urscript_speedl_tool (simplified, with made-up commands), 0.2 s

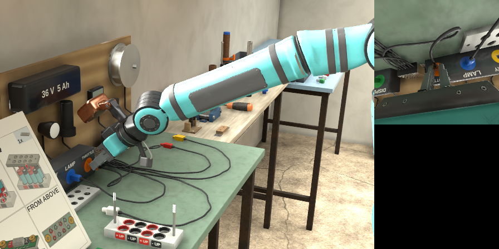R -215 541 1242, -65 71 26, -38 0 -93, 13. Camera 587, 1 33 95, 100 -3 0

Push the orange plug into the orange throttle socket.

speedl(in_tool([-0.021, 0.001, 0.020, 0.00, 0.00, 0.00]), a=5)
rq_move(255)
